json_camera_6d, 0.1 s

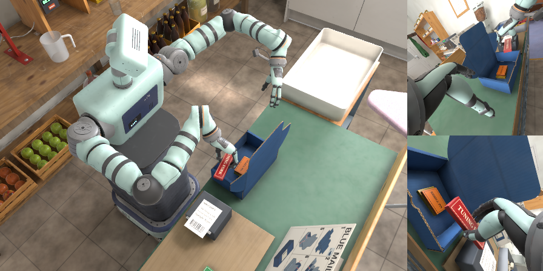R 80 95 1197, -1 76 65, 89 30 -33, 29, tips 12 16 104, 18 57 105, 3 58 105. L 244 -148 1288, -24 72 65, -24 -69 68, 81, tips 13 10 103, 18 -89 104, 4 -89 105. Base. Camera 1175, -6 -57 -82
{"right": {"position": [0.080, 0.095, 1.197], "rotation": [0.447, -0.579, 0.682, 0.894, 0.300, -0.332], "gripper": 0.029, "thumb": [0.012, 0.016, 0.104], "index": [0.018, 0.057, 0.105], "middle": [0.003, 0.058, 0.105]}, "left": {"position": [0.244, -0.148, 1.288], "rotation": [-0.941, -0.009, -0.339, -0.238, -0.694, 0.679], "gripper": 0.081, "thumb": [0.013, 0.010, 0.103], "index": [0.018, -0.089, 0.104], "middle": [0.004, -0.089, 0.105]}, "base": [0.000, 0.000, 0.000]}

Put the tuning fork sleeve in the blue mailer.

{"right": {"position": [0.118, 0.066, 1.219], "rotation": [0.537, -0.544, 0.645, 0.843, 0.373, -0.387], "gripper": 0.014, "thumb": [0.014, 0.037, 0.099], "index": [0.017, 0.044, 0.101], "middle": [0.004, 0.051, 0.103]}, "left": {"position": [0.244, -0.148, 1.287], "rotation": [-0.941, -0.009, -0.339, -0.238, -0.693, 0.680], "gripper": 0.081, "thumb": [0.013, 0.010, 0.104], "index": [0.018, -0.089, 0.104], "middle": [0.004, -0.090, 0.105]}, "base": [0.000, 0.000, 0.000]}
